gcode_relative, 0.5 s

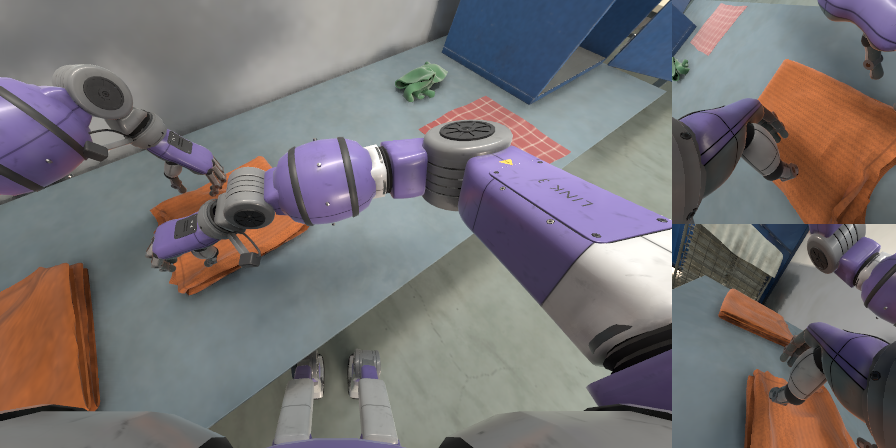R 276 282 905, -7 34 -94, -19 92 34, 45, tips 15 17 124, 21 77 125, 4 77 125, -12 77 122. L 451 317 905, -8 33 -94, -19 92 34, 45, tips 15 -17 124, 21 -76 126, 4 -77 125, -12 -77 121. Base. Head 0 62. Camera 140 0 1322, 47 0 -88, 0 -100 0

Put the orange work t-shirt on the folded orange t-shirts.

T1 G91 G1 X29.2 Y-51.4 Z3.3 A-2.8 B1.2 C-14.7 S55.1
T1 M100 (thumb) 0.0 -4.7 0.0
T1 M100 (index) 0.0 5.0 0.0
T1 M100 (middle) 0.0 5.0 0.0
T1 M100 (ring) -0.4 5.1 0.4
T2 G91 G1 X19.9 Y-2.3 Z1.0 A-1.3 B-0.4 C1.8 S54.7
T2 M100 (thumb) 0.1 5.2 -0.3
T2 M100 (index) 0.4 -5.2 0.7
T2 M100 (middle) 0.5 -4.2 -0.3
T2 M100 (ring) 0.0 -5.9 0.0
